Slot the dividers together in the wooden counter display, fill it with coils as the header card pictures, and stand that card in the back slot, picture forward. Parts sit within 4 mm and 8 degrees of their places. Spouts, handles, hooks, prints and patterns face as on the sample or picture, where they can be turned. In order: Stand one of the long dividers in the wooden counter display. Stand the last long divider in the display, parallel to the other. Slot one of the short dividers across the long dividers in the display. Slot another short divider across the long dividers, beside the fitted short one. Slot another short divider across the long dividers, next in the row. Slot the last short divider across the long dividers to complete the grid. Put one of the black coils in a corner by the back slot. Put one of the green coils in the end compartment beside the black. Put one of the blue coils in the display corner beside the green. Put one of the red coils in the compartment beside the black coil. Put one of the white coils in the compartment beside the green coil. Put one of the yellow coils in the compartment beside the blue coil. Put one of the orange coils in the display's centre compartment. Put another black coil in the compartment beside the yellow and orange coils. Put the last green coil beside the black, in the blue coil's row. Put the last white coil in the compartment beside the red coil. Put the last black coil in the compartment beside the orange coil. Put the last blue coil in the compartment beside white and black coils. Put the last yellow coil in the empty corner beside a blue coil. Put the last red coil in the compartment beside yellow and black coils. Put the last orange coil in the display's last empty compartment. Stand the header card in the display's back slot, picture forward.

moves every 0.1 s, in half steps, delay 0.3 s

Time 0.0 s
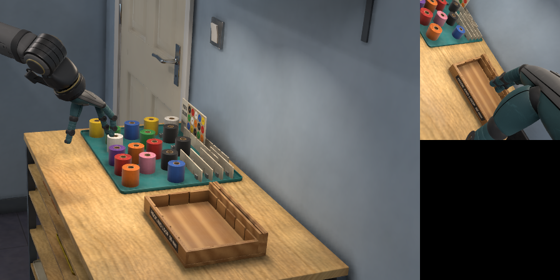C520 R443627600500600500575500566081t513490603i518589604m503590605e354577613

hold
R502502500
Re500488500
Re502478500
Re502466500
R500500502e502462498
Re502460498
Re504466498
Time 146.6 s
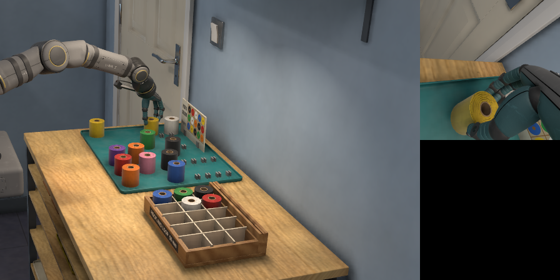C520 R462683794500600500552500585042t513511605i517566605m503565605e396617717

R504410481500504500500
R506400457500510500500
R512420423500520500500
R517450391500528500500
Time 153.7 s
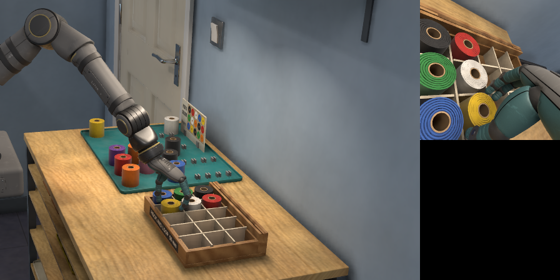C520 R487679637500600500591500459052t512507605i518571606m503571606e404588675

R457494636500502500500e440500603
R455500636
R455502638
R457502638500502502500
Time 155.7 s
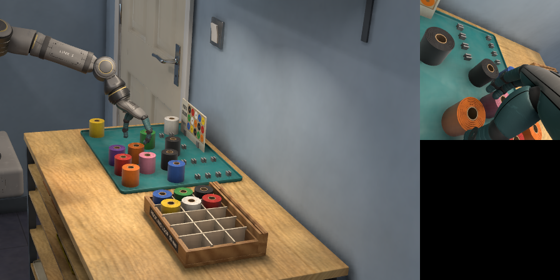C520 R455676733500600500590500456058t512504605i518575606m503575606e357608728

hold
hold
R503498497
hold
R503498497
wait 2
R501514498
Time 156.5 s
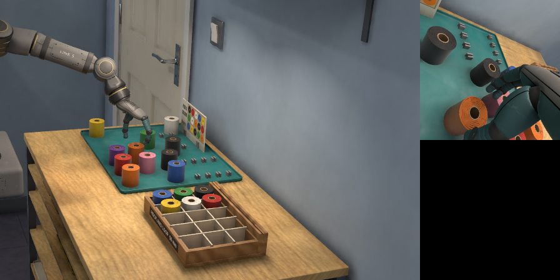C520 R455676733500600500590500456058t512504605i518575606m503575606e357608727

R501526498t500503500i500498500m500497500
R501536498t500505500i500496500m500495500
R501536498i500496500
R501524498t500504500i500496500m500495500
R501512498t500504500i500496500m500495500
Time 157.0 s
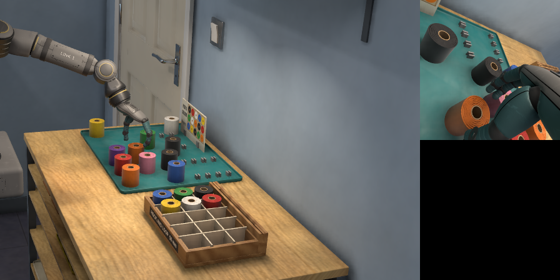C520 R456680733500600500590500456054t512506605i518573606m503572606e358609728

Rt500504500i500495500m500494500
Rt500504500i500495500m500494500
Rt500499500i500498500m500500499
Rt500506499i500497499m501498499
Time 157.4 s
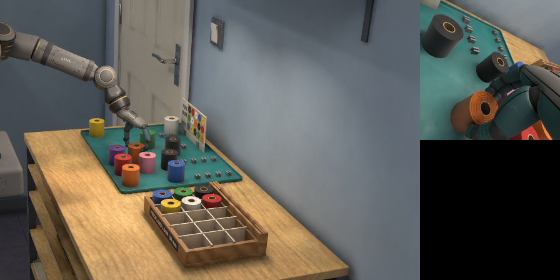C520 R456683733500600500590500456045t513510605i518568606m503567606e358611728

Rt501513499i500494499m501497499
Rt501518498i500491499m500494499
R501486498
R501462498t501517497i499489498m500492498
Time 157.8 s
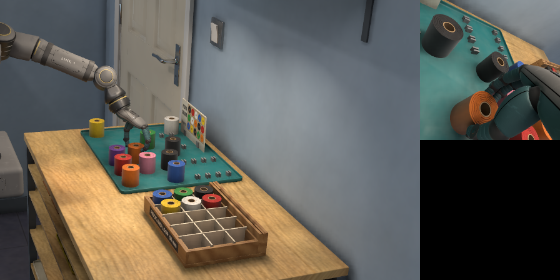C520 R456683733500600500590500456043t513511604i518566605m504566605e358611728

R501428496
R502398493
R511388477
R527396448e508450475
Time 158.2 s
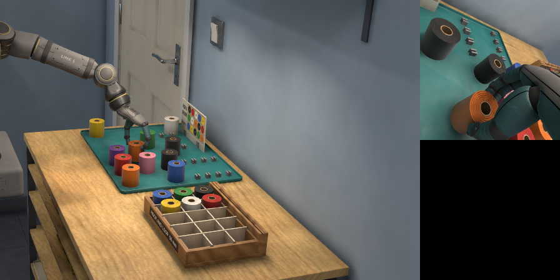C520 R456680733500600500590500456041t513512605i518566605m503565605e358610728

R539426416e523456476
R550460393
R556486382
R559500377
